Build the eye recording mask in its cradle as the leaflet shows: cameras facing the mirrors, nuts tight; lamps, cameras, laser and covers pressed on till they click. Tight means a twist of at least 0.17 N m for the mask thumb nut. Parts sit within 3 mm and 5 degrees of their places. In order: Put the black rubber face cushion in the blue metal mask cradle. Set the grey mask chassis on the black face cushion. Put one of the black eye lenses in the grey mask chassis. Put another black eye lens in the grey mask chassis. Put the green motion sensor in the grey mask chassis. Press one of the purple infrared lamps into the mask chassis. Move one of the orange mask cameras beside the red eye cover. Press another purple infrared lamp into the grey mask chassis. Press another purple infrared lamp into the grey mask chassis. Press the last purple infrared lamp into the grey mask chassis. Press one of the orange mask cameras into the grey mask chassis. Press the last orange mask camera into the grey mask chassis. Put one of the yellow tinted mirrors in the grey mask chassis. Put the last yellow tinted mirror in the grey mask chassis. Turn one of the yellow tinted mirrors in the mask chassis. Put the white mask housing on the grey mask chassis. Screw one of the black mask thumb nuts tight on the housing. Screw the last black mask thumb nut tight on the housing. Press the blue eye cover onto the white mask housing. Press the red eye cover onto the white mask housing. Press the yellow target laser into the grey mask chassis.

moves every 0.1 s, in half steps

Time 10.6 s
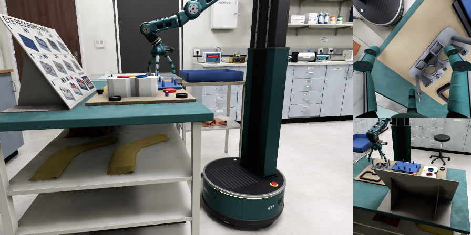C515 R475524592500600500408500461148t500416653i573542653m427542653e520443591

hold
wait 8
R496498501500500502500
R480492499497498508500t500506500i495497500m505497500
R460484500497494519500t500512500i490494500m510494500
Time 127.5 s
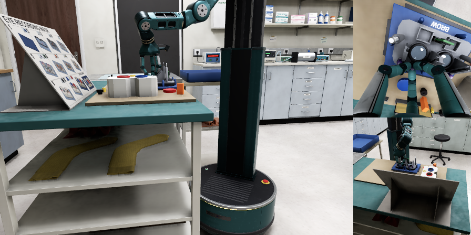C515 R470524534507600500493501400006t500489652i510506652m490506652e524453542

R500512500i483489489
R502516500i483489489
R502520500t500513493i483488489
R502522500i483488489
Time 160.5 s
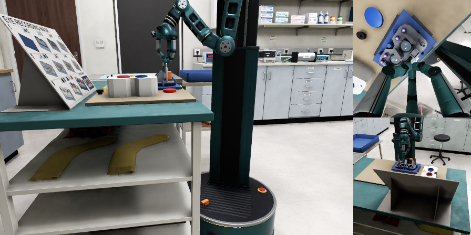C515 R488505531499600500594500534000t500492653i507504653m493504653e553492532

R481464440500460498500t500487500i511506500m489506500
R485474450500466498500t500480500i518510500m482511500
R489482465500476500500t500482500i517510500m482510500
R495490482498488500500
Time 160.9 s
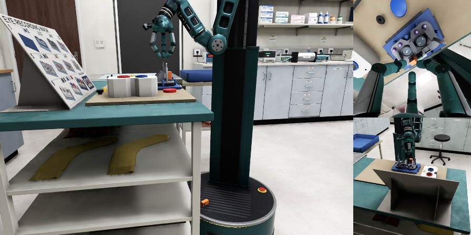C515 R485499521500600501584500555032t500474652i520512653m480512653e544490530

R499496494i505503500m495503500
hold
R500500502500500500500
hold
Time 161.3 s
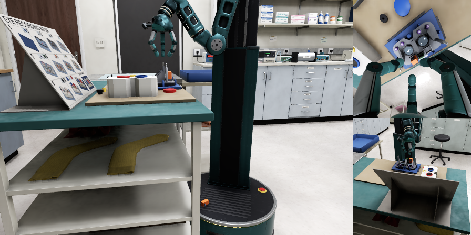C515 R485499520500600500583500556042t500471652i525515652m475515653e543490530

B500500501
B500500504
R500500500 B500500507
B500500510
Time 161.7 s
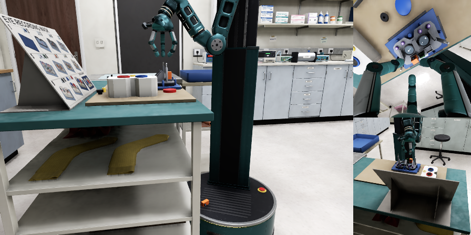C515 R485499519500600500582500557042t500471652i525515652m475515653e543490530

B500500512
B500500514
B500500515
B500500516
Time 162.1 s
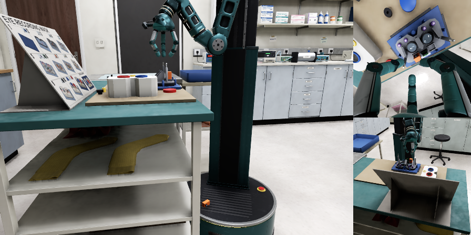C515 R486499516500600500579500561042t500471652i525515652m475515653e544490529

B500500517
B500500517
B500500517
B500500517
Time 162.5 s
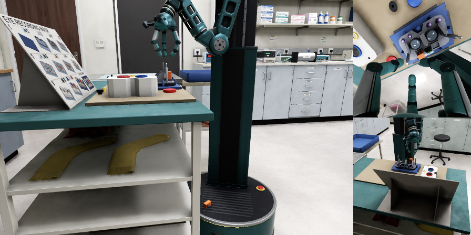C515 R488499512500600500576500565042t500471652i525515652m475515653e545490528

B500500516
B501500514
B501500512
B500500511
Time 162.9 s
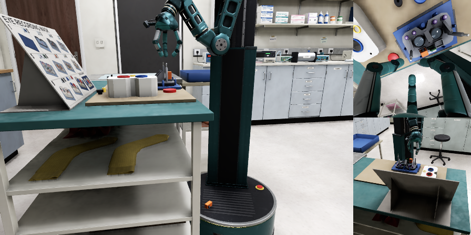C515 R490499508500600500574500568042t500471652i525515652m475515653e546490527

B500500509
B500500505
hold
hold
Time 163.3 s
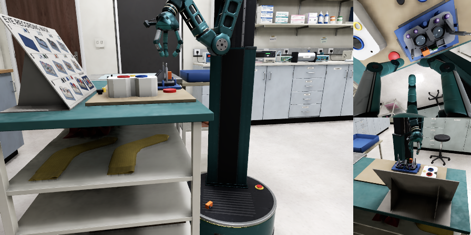C515 R490499507500600500573500569042t500471652i525515652m475515653e547490526

hold
hold
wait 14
B498500497
B490500486
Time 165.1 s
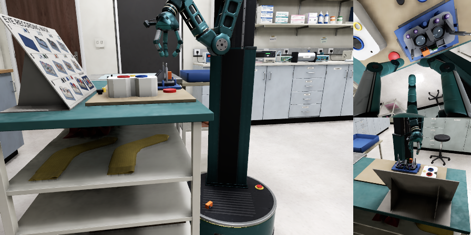C515 R490499508500600500573500568042t500471652i525515652m475515653e547490527

B477501468
B464502449
R500498514 B455503436
B451503431
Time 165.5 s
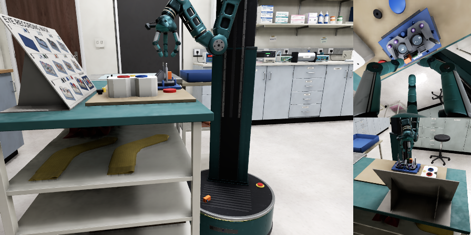C515 R488499530500600501581500559042t500471652i525515652m475515653e547490543

B453503434
B459503442
B469502456
B482501475
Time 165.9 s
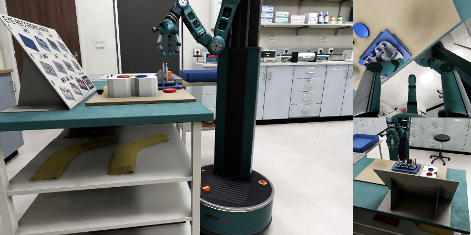C515 R490499562500600500589500545042t500471652i525515652m475515653e550490563

R499500492 B494501495
B500501510
B501501522
B500501532
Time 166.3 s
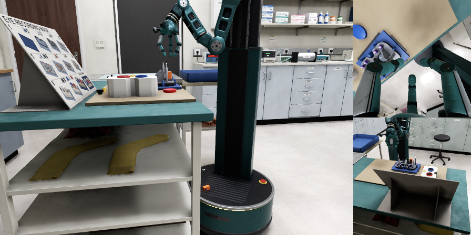C515 R491499561500600500589500546042t500471652i525515652m475515653e551490564

R502500500 B500501541
B500501550
B500501558
B500501564
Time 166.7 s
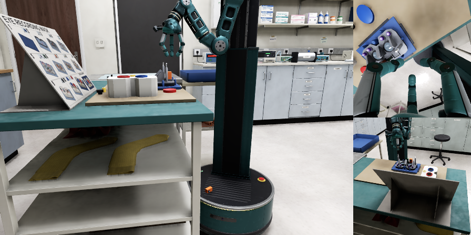C515 R495499550500600500582500558042t500471652i525515652m475515653e553490560

B500501571
B500501576
B500501580
B500501582
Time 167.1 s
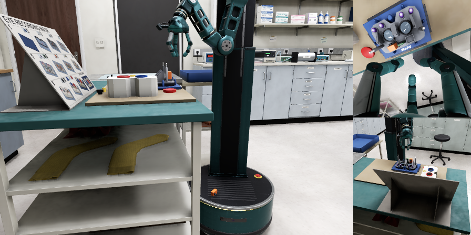C515 R503499532500600500567500574042t500471652i525515652m475515653e558490555

B499501584
B499501584
B500501582
B500501579
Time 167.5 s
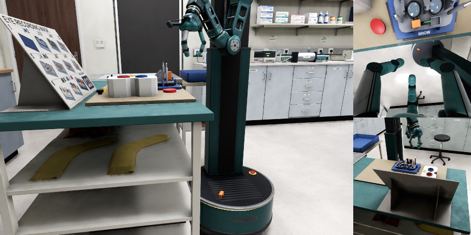C515 R517499515500600500548500588042t500471652i525515652m475515653e565490551

B500501574
B499501569
B499501562
B499501555
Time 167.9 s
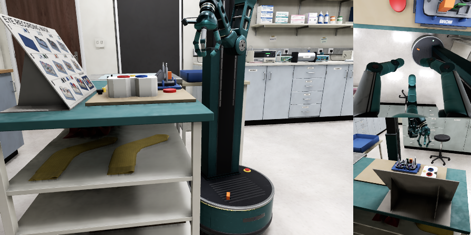C515 R531499503500600500529500596042t500471652i525515652m475515653e571490548

B500501547
B500501537
B500501526
B499501516
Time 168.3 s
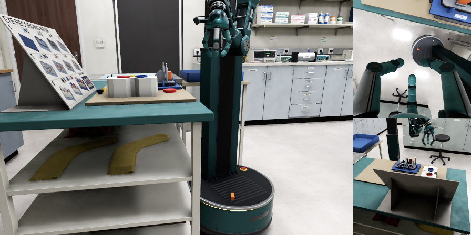C515 R541499498500600500518500598042t500471652i525515652m475515653e574490548

R498500502
hold
hold
hold
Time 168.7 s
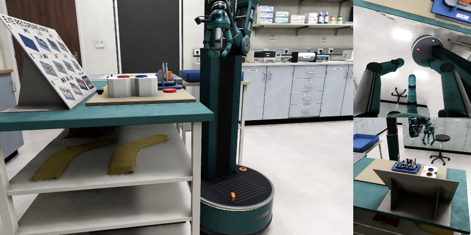C515 R541499498500600500517500599042t500471652i525515652m475515653e575490548

R502504500502498500500 B500500500
R504524499508492497500
R506550499515482494500
R514582500523470493500
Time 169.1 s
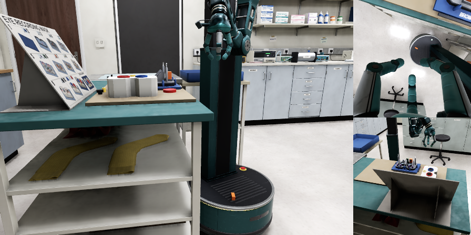C515 R542504498502600506510494599042t500471652i525515652m475515653e575490548

R521606503531462489500
R532620512532458485500
R537624521532456483500
R545620532528454482500
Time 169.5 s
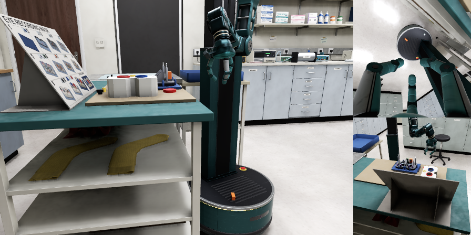C515 R548528501506595530480472594042t500471652i525515652m475515653e579491550

R550616541525454480500
R554610549523458480500
R557606556523458478500
R558600564523460476500
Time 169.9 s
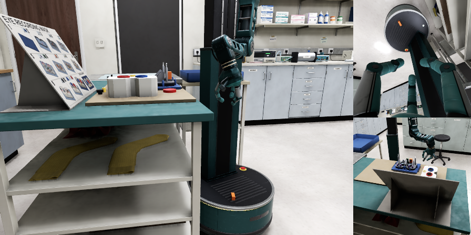C515 R559551512507587549447461575042t500471652i525515652m475515653e582492552

R561592572521462477500
R560582576517466477500
R556570577515468478500
R544552564513476480500
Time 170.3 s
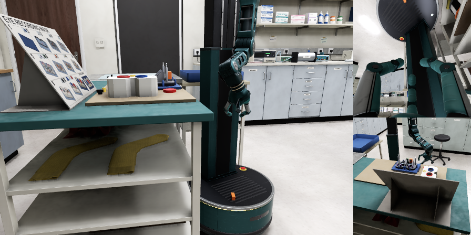C515 R572569528506577563423463553042t500471652i525515652m475515653e584492554

R531532544508484487500
R515516522503492493500
hold
hold
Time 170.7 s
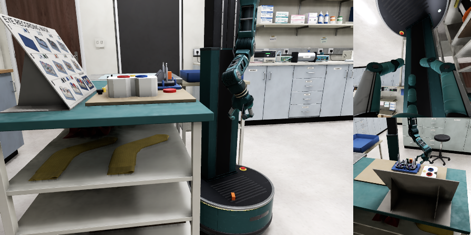C515 R576573534506574567417466545042t500471652i525515652m475515653e585492555

hold
R500500500
R500506500
R500512500e500514500
R500520500e500524502
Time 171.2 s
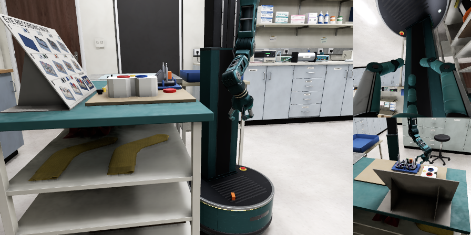C515 R576574534506574566417466545042t500471652i525515652m475515653e584493554

R500526500e500532502
R500532500e500534500
R500538500e500540500
R500544500e500542498
